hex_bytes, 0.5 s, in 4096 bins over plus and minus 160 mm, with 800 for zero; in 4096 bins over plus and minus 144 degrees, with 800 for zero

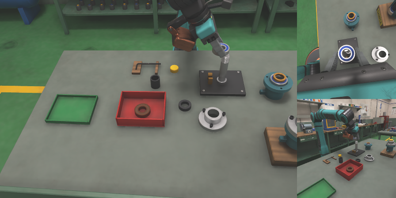R 186 499 675, 54 84 -1, -3 1 -100, 51. Camera 662, -5 73 68, 100 7 0

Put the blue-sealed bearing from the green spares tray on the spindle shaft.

82F7E88917F57FF811A00
